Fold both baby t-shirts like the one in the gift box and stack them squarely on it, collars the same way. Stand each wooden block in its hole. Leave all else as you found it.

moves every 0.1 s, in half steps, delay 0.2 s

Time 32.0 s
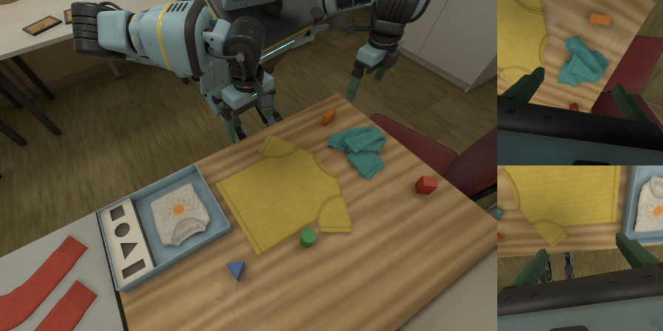C556 R494618359500600501422500438110e419563376 L573617389500600499579501561110e605580457

hold
B500499500
B500495499
B501490497
B502485495
B502481494
B502476493
B502473492
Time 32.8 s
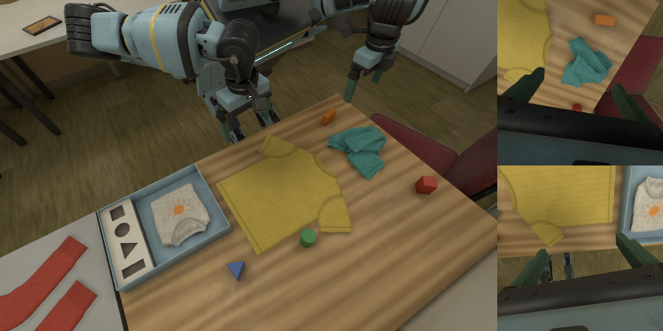C556 R490618356500600500421500439110e415563374 L569617385500600499579501561110e602580453

B502470491
B502467491
B503465490
B503464489
B503463489
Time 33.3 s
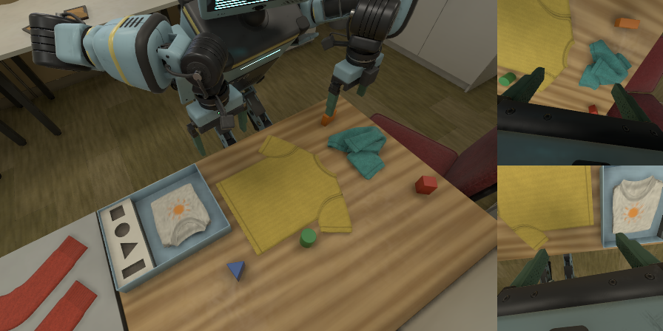C556 R473618345500600500419500441110e397563364 L553617371500600499582501558110e586580436

B503463489
B503464490
B502465490
B502467490
B502470491
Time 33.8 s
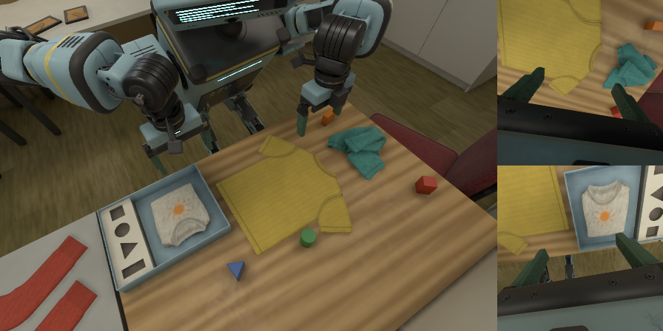C556 R453618333500600501417501445110e380563357 L535617356500600499584500555110e572580422

B502473492
B502476493
B502480494
B502485496
B501489497
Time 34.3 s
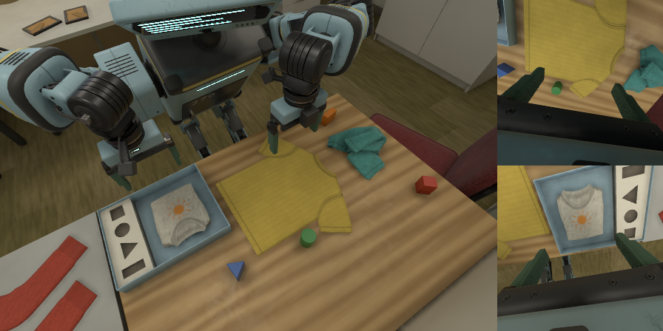C556 R436618323500600501415501447110e364563350 L518617344500600500585500552110e558580408

B500494498
hold
hold
hold
hold
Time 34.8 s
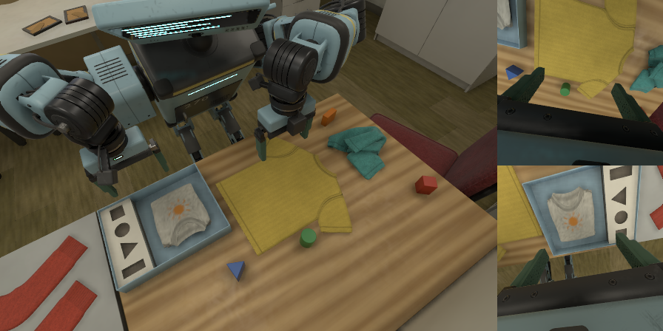C556 R431618320500600501414501448110e359563347 L513617340500600500586500551110e553580404

hold
hold
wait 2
L496500500499500502500
L489502500499500506500
L480504500500498511500
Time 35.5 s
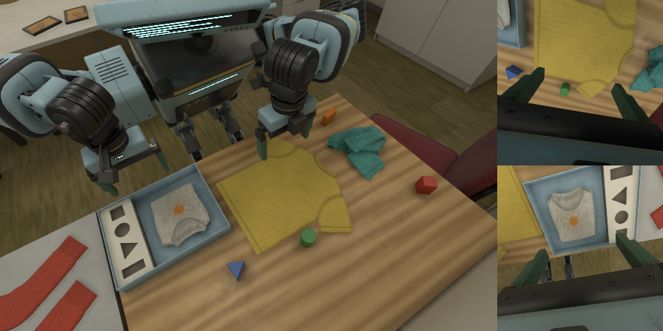C556 R431618320500600500414500448110e359563347 L513617341500600499586501551110e554580404

L472506499499498517500e504506500
L463506500500498522500e506504502
L456504501500496526500e508508501
L446500503502494531500e509514499
L442496504502492536500e512514503
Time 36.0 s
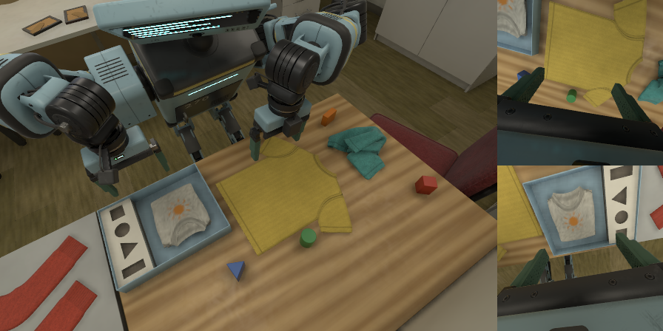C556 R431618320500600501414500448110e359563347 L507618341487599499585511552110e555581404

L436490503502492542500e514518502
L430482505505490545500e514520502
L425474507509486550500e514522502
L425464507512484553500e516526503
L428452506514480558500e518526503
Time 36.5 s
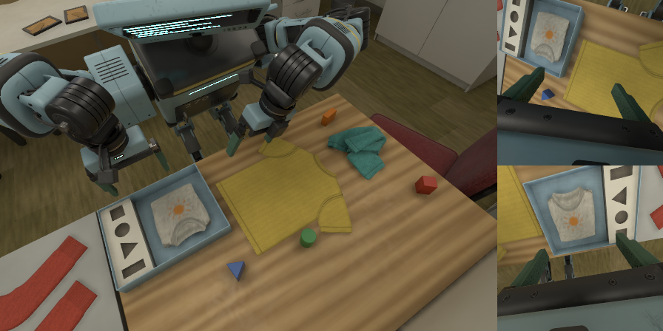C556 R431618320500600500414500448110e359563347 L490616342454589499572538559110e558585404

L435442505518478560500e519524506
L443430502524476562500e519528506
L452420495528474566500e519530506
L465414490535472567500e519534506
L481410483541472567500e519536506
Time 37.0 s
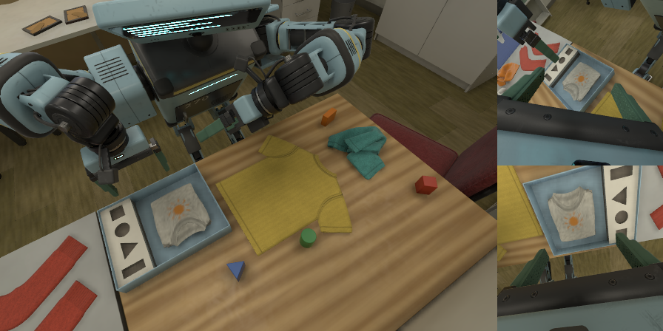C556 R431618320500600501414500448110e359563347 L471600343412548497527555579110e563593406

L498408475545470569500e521538507
L515414465551470569500e521536511
L531426457556470567500e519540510
L546440448561472565500e519536512
L552456448567474563500e518530514
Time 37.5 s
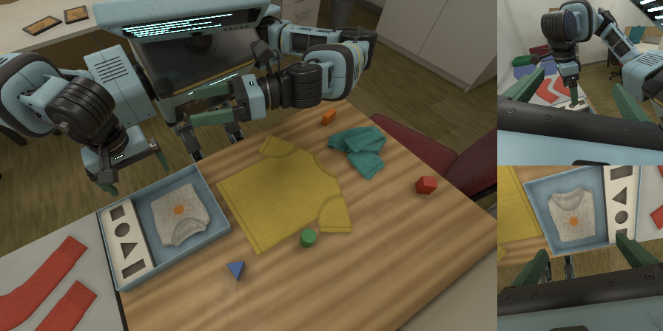C556 R431618321500600501414500448110e359563347 L468578338402497481480523595110e567600407

L541480454572478555500e512514512
L529496462577480550500
L524514469578482546500
L523534473580482543500
L523550477580482541500
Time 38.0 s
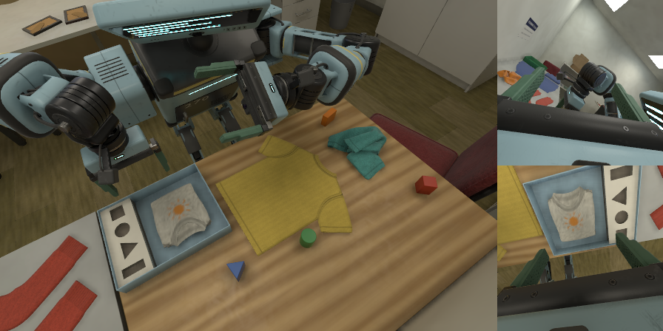C556 R431618320500600500414501448110e359562347 L480569324423472443468440573110e572606412

L523566486579480538500e508496512
L520582498581478534500e510500513
L519592510581478530500
L518598523578478527500
L517602538576476521500
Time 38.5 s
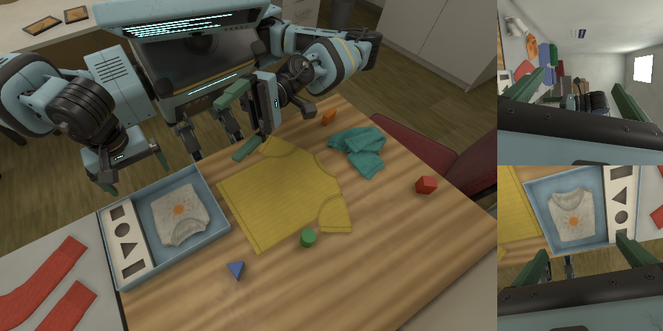C556 R431618320500600501414500448110e359562347 L485584320440497420489401511110e574604415

L517606551575474517500
L517604562573474513500
L519600573570474508500e505498509
L521594583568474503500e505496509
Re500500500 L522584587564474499500e505494509
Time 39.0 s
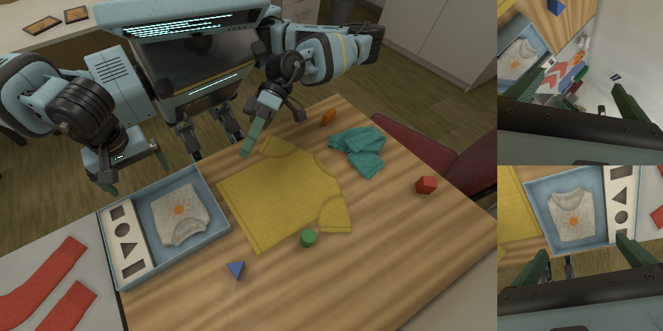C556 R431618320500600501414501448110e359563347 L490612332455545423515419444110e576602419

L524574593558476496500e505494509
L525564593553478492500e506496507
L528554592550478489500e504496506
L529546591547480487500
L529538586540482487500
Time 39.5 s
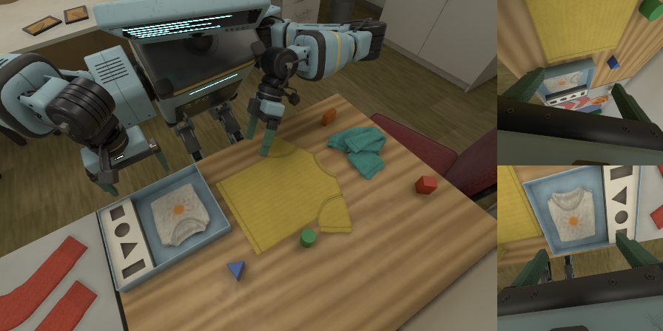C556 R431618320500600501414500448110e359563347 L497634356471583451533461414110e578602422

L528530577537484485500
L527522570532486485500e503500503
Re500502500 L525514563527490488500e503504503
L522510555523492488500e501502503
L518506545520492489500
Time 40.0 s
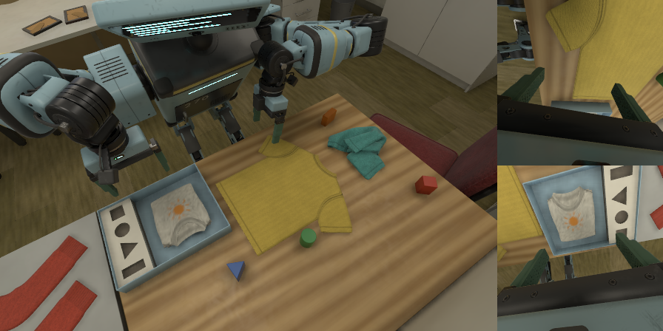C556 R431618320500600501414500448110e359562347 L504644379489598482545489412110e579600424

L515506537515494489500
L512504527512496492500
L508502517509498495500
L505500509
hold
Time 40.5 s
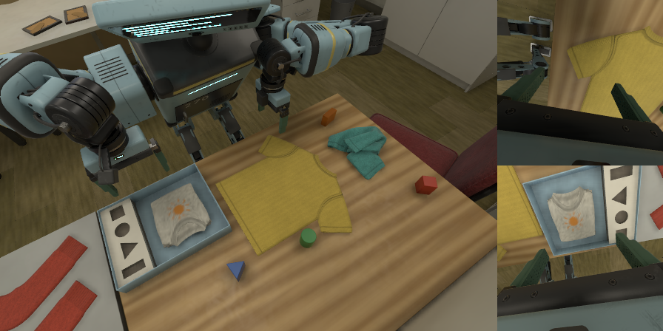C556 R431618320500600500414501448110e359562347 L509646391499600498551499414110e579600425

hold
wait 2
R496500498
R491498496501502498500
R483498493499504497500
R478498491499504497500e480508511
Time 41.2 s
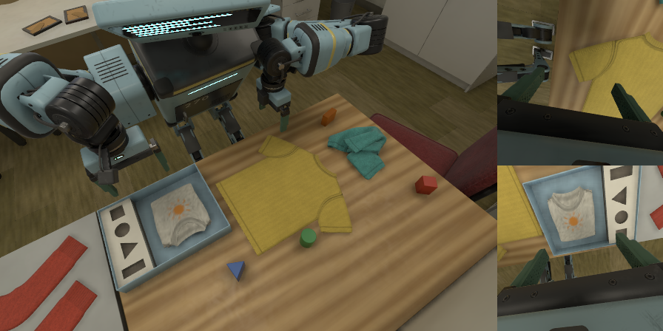C556 R431618320500600501414500448110e359563347 L510646392500600500551500414110e579600425

R474498489500504496500e474510515
R471498487499504493500e468516515
R464500487499504493500e463520515
R462504488501506492500e461522514
R459506489502506490500e459528515
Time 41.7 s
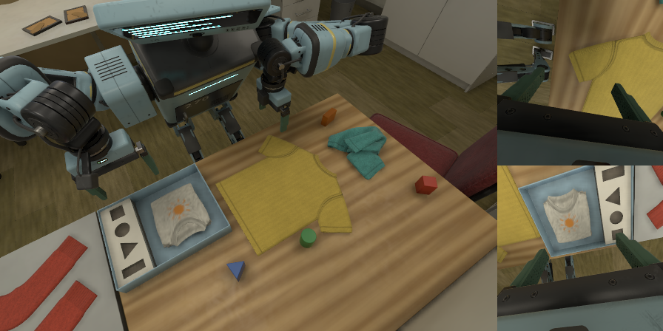C556 R425617318505600500413504451110e352566350 L510646392500600500551500414110e579600425

R457508488502504490500e456534516
R457512488502504490500e457540514
R460516492503502488500e457546514
R464522493504500486500e458552512
R469528496504498484500e461556510
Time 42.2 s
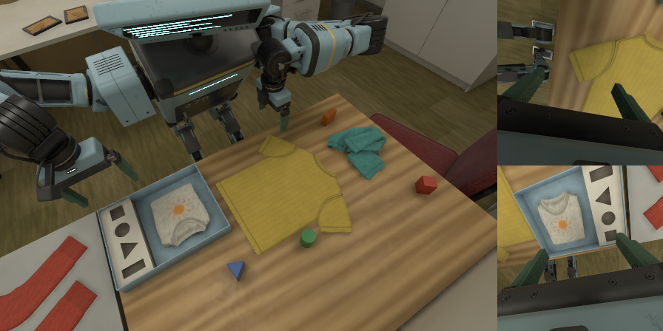C556 R413619315514599501411513455110e341575354 L510646392500600500551500414110e579600425

R475532498504496484500e465562505
R485534500504494484500e470568500
R495538502505490483500e479570493
R506540502505488483500e485572489
R517542505505484483500e493578482
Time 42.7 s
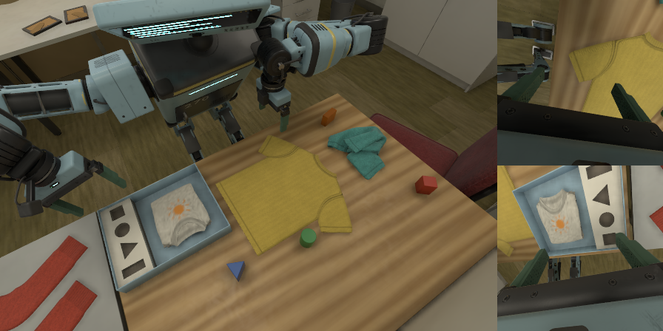C556 R406627314529596506416528454110e330591356 L510646392500600500551500414110e579600425

R527540507504480484500e502574475
R539538510503476484500e509568469
R550536515503474484500e520570463
R560530517502470486500e530568456
R568524520499466487500e537556455
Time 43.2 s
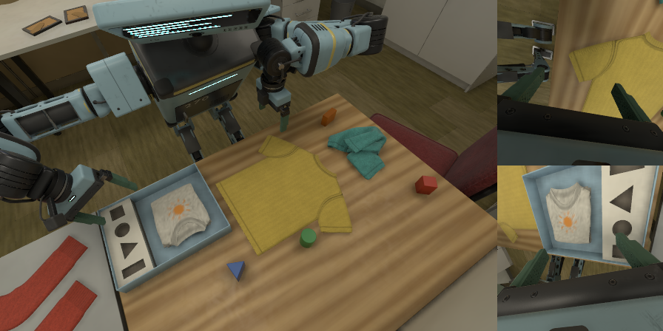C556 R412638315542589516431543442110e329611350 L510646392500600500551500414110e579600425

R572520524496464490500e547544450
R574516529493464491500e557538448
R578510531492462492500e556528450
R577506535490460493500e566516448
R573502538488460497500e567504450
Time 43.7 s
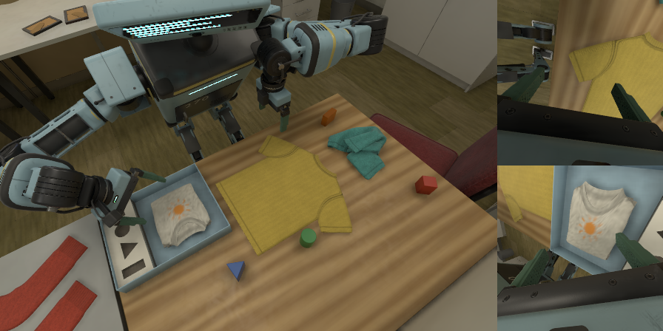C556 R431644322545585528458548423110e341626337 L510646392500600500551500414110e579600425

R570502540486460498500e570494454
R565498541485460500500e573486457
R559498540484462502500e568478462
R553498540481462503500e569470466
R547500537481464505500e569466471
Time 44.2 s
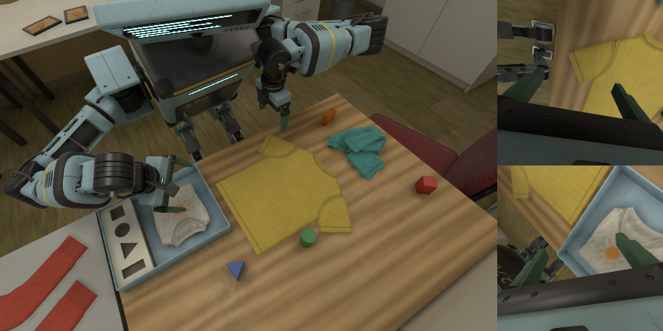C556 R450645332535587534492539408110e360627324 L510646392500600500551500414110e579600425

R540500534480466507500e562460476
R534500532479468508500e562458481
R528500527479472508500e556458487
R523502523479474508500e551454491
R517502520481476509500e545452495
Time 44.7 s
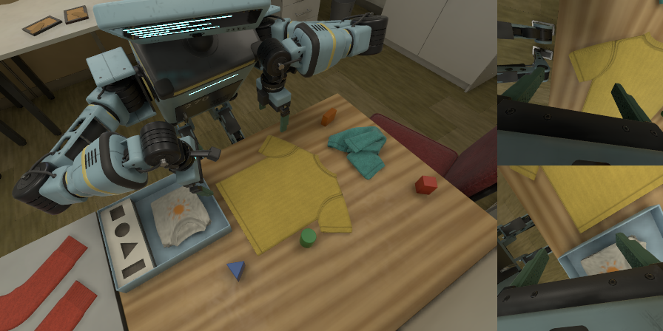C556 R462645342519595526523521405110e379617316 L510646392500600500551500414110e579600425

R515502515481478509500e540458498
R512502512483482508500e537462500
R509502510486484507500e530464502
R506502507486486507500e527472503
R505502504489488506500e524476504
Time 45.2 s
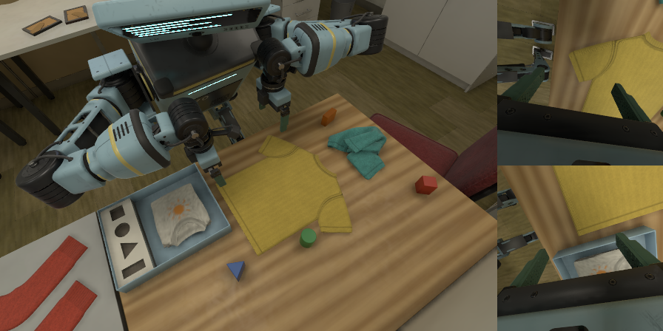C556 R467646347507599511542507409110e391605315 L510646392500600500551500414110e579600425

R503502503491492505500
R502500501492494503500e514484504
R500500500495496502500
R500500500497498501500
hold
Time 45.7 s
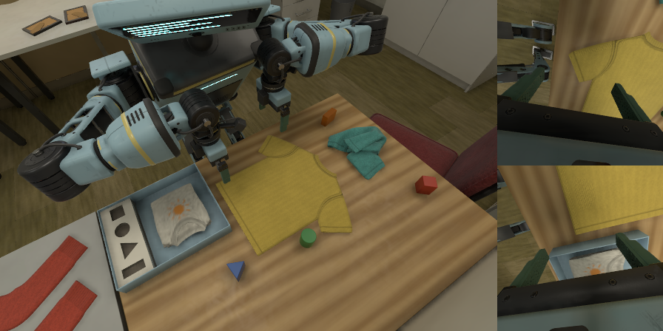C556 R468646348501600501551501414110e397599316 L510646392500600500551500414110e579600425

hold
R500510500500500500492 L499510502500500500493
R500522500500500500481 L499522502500500500482
R502530501 L502530501
R502534501500500500487 L502534501500498500488
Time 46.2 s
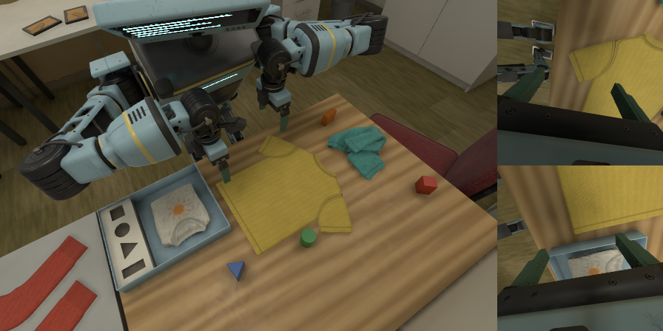C556 R468647348500600500551500414102e398599316 L510647392500600500551500414103e579600425

R502538501e502512496 L499540502
R500542500500500500486 L499542502500500500487
R500544500 L501544503
R500544500500500500487 L502544501498500499487
R502544501 L501544503
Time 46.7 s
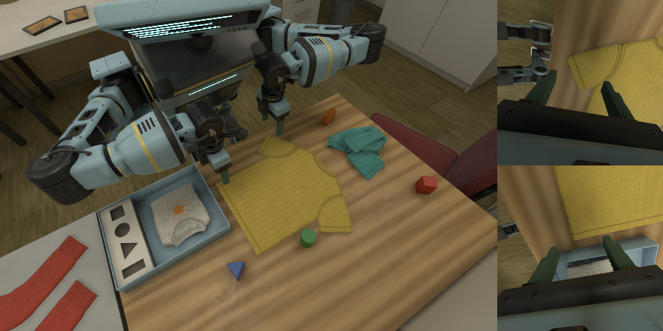C556 R468658348500600500551500414064e398604315 L510658393500600500551500414067e580608424

R502542501500500500488 L501542503500500500490
R500540500 L502538501
R500536500500502500493 L502536501500500500492
R500532500 L499532502
R500524500500500500500 L499526502
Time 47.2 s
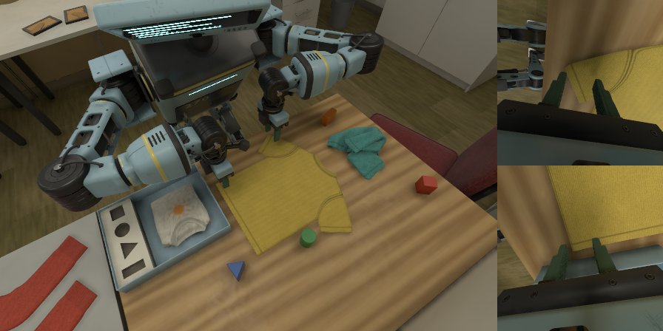C556 R468668348500600500551500414039e399610314 L510669393500600500551500414044e581614424

R500514500 L500514500
L502504501
hold
hold
hold
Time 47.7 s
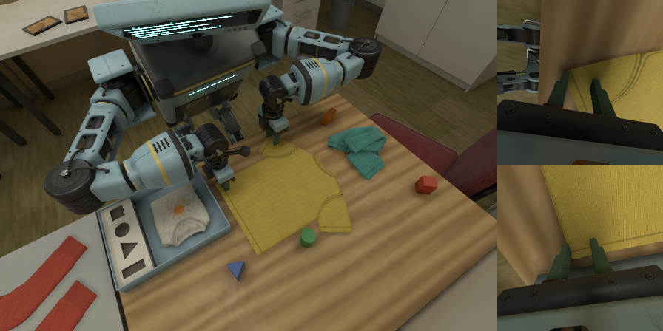C556 R469674348500600500551500414032e399613314 L510674393500600500551500414036e581618425

R500502500 L500502500
R500504500 L500504500
R500506500 L500506500
R500506500 L500506500
R500506500 L500504500
R500506500 L500504500
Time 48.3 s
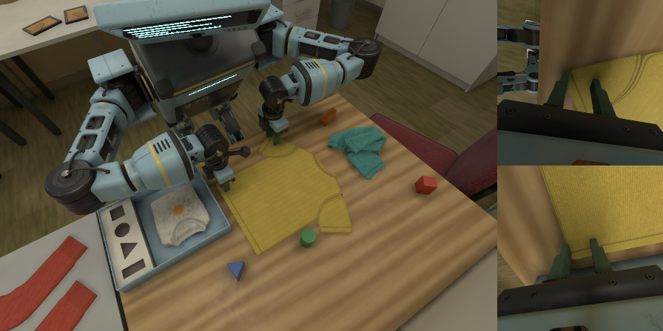C556 R469675348500600500551500414032e399613314 L511675393500600500551500414036e581618425

R500506500 L500506500
R500506500
R500508500
R500506500
hold
R500506500502500501496 L500504500500500500496
R501504498 L501504498
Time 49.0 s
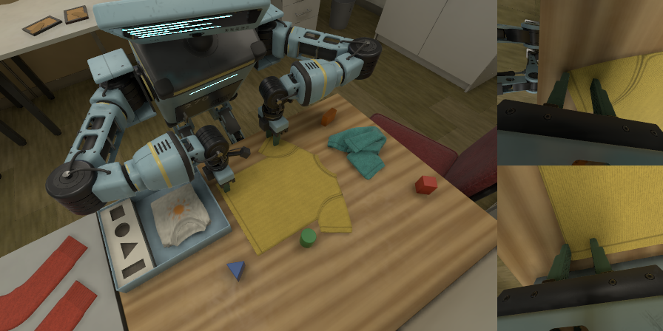C556 R469676348500600500551500414032e399614314 L511675393500600500551500414035e581619425

R501506498502500501495 L502506496500500500490
R502506496 L502506494
R502506496500500500496 L502504494500500500497
R502506494 L504504495
R502504496502500501496 L504506495500500500495
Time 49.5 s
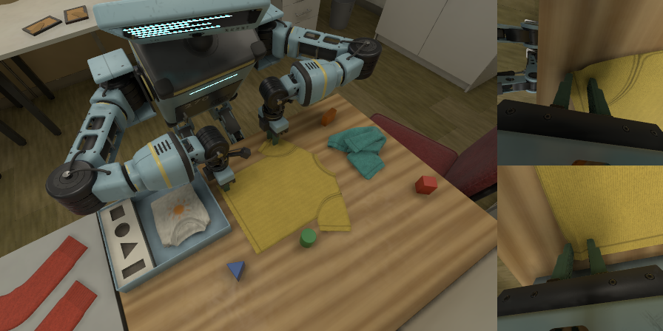C556 R469676348500600500551500414023e399614314 L511675393500600500551500414025e581619425

R502506494 L504506495
R502506496500500500496 L502504494500500500496
R502506494 L502504494
R502506496500500500497 L504506495500500500496
R502506494 L504506495
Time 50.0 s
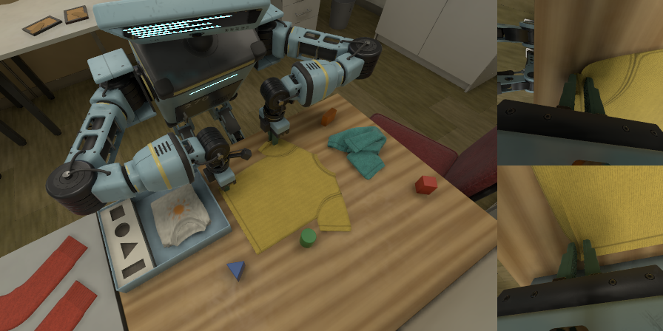C556 R469676347500600500551500414012e399614314 L511675392500600500551500414014e581619425

R502506494502500501497 L504504495501500498497
L505506493
R502506494 L503506493500500500500
R502506494
R502506494 L504506495
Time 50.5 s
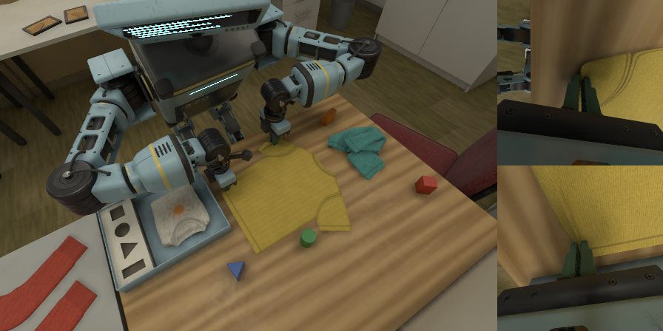C556 R470676346500600501551501414004e399614314 L512675391500600500551500414006e581619425

hold
hold
L501504498
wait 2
R502502496 L502498496
R502498496497500501500 L502490494
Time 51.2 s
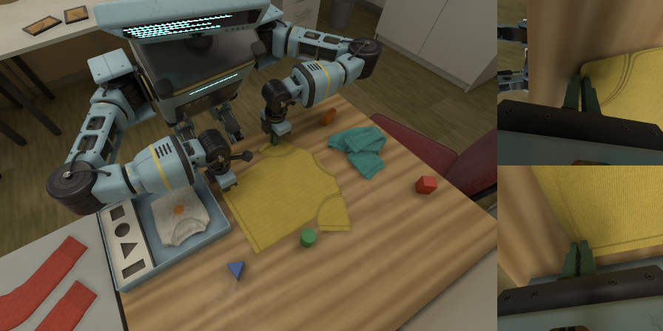C556 R470676346500600501551501414004e400615314 L512675390500600500551500414006e581619425

R502494494 L504482495
R502490494 L505476493500500500495
R502488494 L505474489
R504490495 L505476489
R505490493500498500500 L507474488
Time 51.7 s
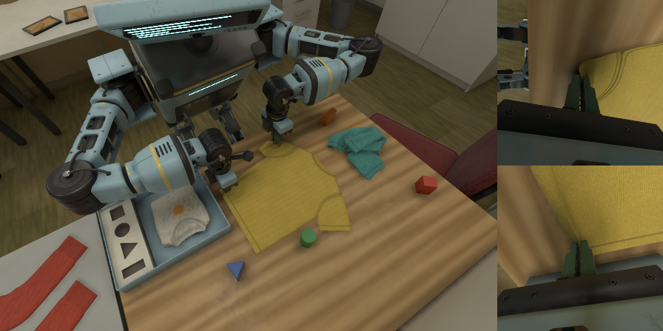C556 R471674344500600500551500414004e400614314 L513671388500600500551500414004e581617425

R505488493 L508474486
R503488493502500501500 L510474482504500502500
R503490493506500502500 L513474479506500502500
R507490490508500506500 L515472474507500505500
R507490490510500507500 L518472468510500507500
